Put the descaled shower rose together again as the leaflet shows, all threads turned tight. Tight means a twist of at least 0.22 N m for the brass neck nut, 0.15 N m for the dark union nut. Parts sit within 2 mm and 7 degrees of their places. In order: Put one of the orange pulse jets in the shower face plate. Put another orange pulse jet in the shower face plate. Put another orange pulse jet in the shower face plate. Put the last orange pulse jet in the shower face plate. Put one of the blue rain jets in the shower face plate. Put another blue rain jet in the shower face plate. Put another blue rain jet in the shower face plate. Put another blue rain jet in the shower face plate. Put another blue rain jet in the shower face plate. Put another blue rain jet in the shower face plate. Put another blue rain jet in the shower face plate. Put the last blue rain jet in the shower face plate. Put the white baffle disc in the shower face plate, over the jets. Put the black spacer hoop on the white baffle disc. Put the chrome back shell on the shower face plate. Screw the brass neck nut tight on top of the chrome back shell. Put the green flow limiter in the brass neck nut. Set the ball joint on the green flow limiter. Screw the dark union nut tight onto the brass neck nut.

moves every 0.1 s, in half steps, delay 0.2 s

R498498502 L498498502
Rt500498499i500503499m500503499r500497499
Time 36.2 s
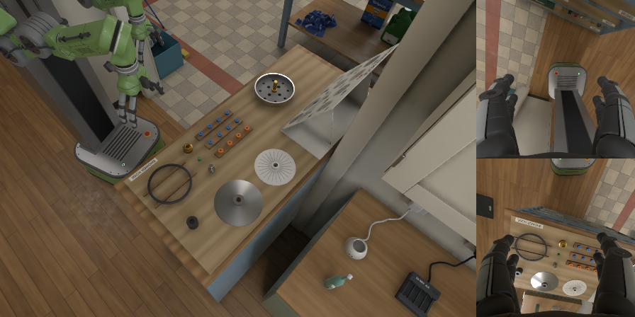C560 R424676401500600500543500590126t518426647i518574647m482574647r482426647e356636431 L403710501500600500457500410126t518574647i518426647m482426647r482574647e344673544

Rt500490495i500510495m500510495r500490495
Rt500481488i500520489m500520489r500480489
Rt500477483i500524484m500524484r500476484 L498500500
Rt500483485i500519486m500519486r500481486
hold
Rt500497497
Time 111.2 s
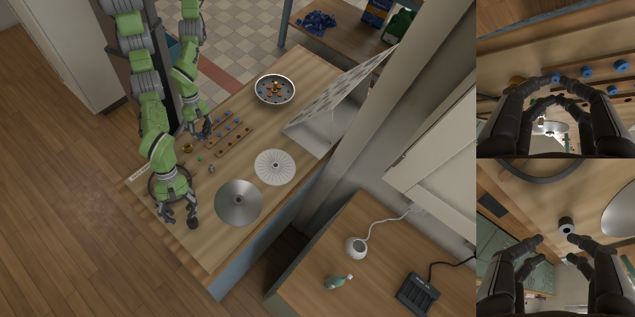C560 R455712326514591460595500532036t518474646i518526647m482526647r482474647e424677421 L465725408518594472585500553011t518512646i518486646m482495646r482506646e451685501

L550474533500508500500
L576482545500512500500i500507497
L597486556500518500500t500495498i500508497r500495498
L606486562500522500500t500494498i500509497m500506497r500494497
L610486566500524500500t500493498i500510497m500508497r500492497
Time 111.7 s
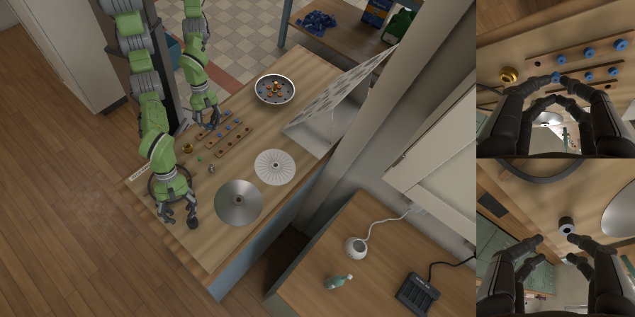C560 R455712326514591460595500532036t518474646i518526647m482526647r482474647e424677421 L475717414516594470588500548012t518513646i518486647m482494646r482507646e456686505

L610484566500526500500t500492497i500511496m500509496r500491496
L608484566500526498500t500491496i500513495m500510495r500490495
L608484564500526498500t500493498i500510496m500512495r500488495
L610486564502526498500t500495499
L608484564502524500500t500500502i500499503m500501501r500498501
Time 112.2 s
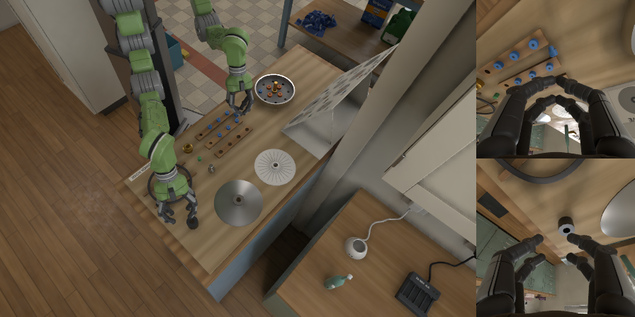C560 R455712326514591460595500532036t518474646i518526647m482526647r482474647e424677421 L504713431509594467596501527000t518507644i518494644m482495646r482506645e468688514

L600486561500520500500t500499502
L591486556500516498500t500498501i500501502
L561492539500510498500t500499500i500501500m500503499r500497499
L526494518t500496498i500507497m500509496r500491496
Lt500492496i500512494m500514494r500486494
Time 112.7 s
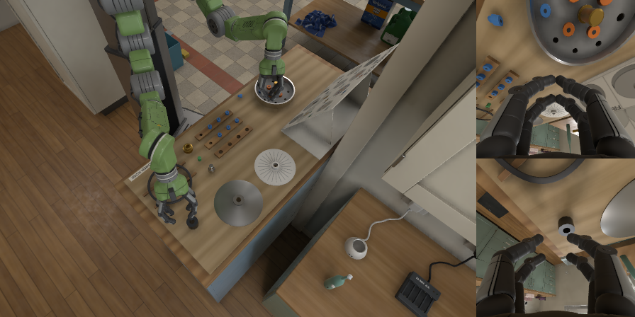C560 R455712326514591460595500532036t518474646i518526647m482526647r482474647e423677421 L531710446502594466600501507000t518506647i518492647m482493647r482507647e481684519

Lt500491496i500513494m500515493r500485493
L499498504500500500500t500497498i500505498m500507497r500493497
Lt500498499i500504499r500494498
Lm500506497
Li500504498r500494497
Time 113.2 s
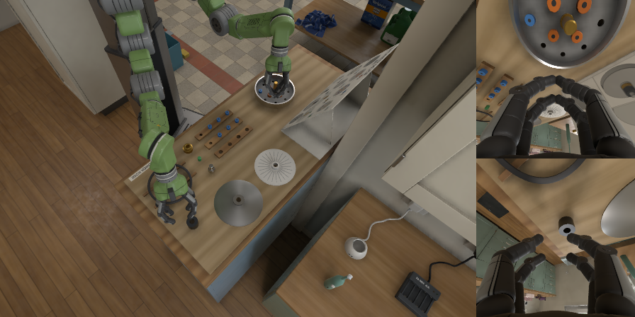C560 R455712325514591460595500532036t518474646i518526647m482526647r482474647e423677421 L534709448502594466600500506000t518505646i518494646m482494647r482506647e483683519

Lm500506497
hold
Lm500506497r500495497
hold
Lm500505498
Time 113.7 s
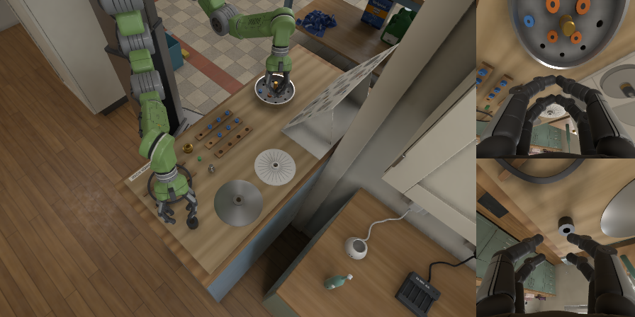C560 R455712326514591460595500532036t518474646i518526647m482526647r482474647e423677421 L535709448502594466600500506000t518506646i518494646m482494647r482506647e483683519

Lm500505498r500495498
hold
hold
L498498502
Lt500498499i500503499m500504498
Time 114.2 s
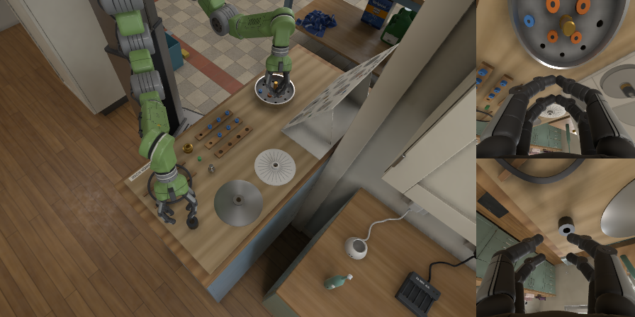C560 R455712326514591460595500532036t518474646i518526647m482526647r482474647e423677421 L535709448502594466600500506000t518506646i518494646m482494647r482507646e483683519

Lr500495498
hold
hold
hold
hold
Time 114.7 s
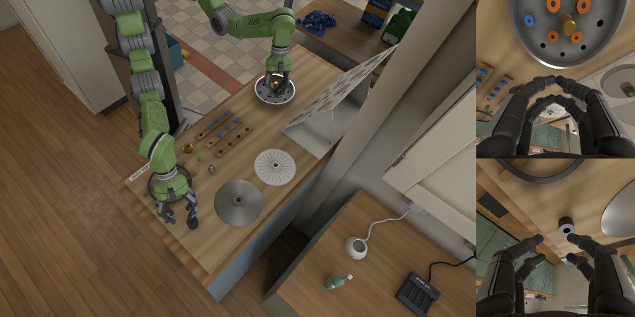C560 R455712326514591460595500532036t518474646i518526647m482526647r482474647e423677421 L535709448502594466600500506000t518506646i518493646m482494647r482507646e483683519

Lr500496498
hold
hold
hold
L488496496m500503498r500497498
